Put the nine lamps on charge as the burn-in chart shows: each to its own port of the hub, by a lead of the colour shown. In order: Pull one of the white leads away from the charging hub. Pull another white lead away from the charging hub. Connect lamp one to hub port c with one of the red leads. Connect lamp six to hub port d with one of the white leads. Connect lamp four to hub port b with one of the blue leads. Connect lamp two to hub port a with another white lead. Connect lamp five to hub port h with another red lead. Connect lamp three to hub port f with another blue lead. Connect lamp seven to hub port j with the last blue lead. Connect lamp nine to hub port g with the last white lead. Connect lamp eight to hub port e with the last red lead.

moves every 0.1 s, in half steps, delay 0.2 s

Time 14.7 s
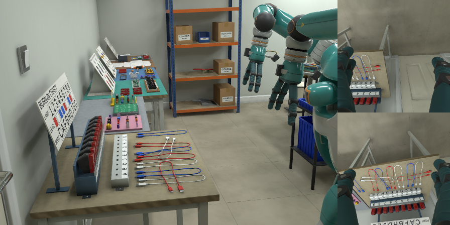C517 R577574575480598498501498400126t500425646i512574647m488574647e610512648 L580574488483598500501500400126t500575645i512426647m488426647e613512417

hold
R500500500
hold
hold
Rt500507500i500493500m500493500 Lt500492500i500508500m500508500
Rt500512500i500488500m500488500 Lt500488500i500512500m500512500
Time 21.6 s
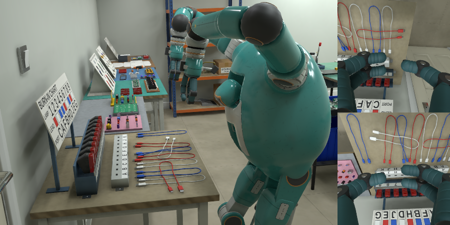C517 R503574607483598498513500401022t500480629i512519631m488519631e525511684 L514574520483598498513500401022t500520630i512481630m488481630e555512455

B500533499
B500531499
B500528500
B500524500
B500519500
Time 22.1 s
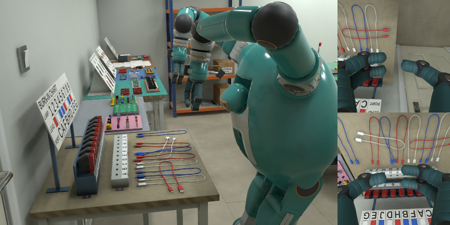C517 R506574590483598498513501401022t500480629i512519631m488519631e528511665 L517574504483598498513500401022t500520630i512481630m488481630e557512437

B500513499
B500507500
hold
hold
hold
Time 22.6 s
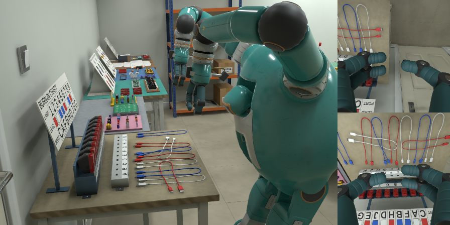C517 R507574581483598498513501401022t500480629i512519631m488519631e529511656 L518574494483598498513500401022t500520630i512481630m488481630e558512427

hold
hold
L487520508504466497500t500498499i500501500m500501500
L474542517511430493500t500496498i500503499m500503499
L467558522513412494500t500498500i500501500m500501500
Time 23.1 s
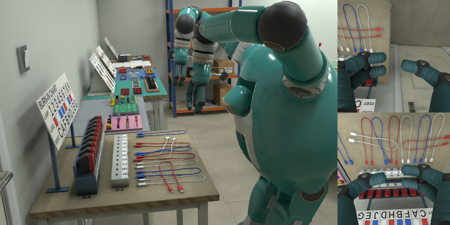C517 R507574581483598498513501401022t500480629i512519631m488519631e529511656 L518574495483598498513500401022t500520630i512481630m488481630e558512428

L463564523511402493500t500496499i500503499m500503499e449512532
L462570525509398491500t500501501i500500501m500500501e445514537
L462574525509400493500e447522537
L465580524507408495500
L465576522504418497500
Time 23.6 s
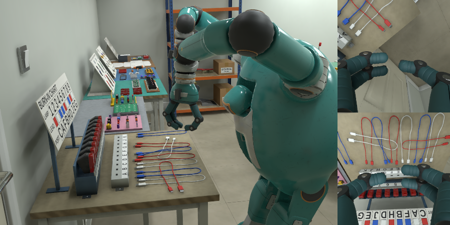C517 R507574581483598498513501401022t500480629i512519631m488519631e529511656 L508592501493600498587505450016t500517629i512483630m488483630e545515436

L474576517503438496500
L478572513501456496500
L482574512500470498500e469536524
L485578510500478500500e473538523
L487576510500484500500e475542521
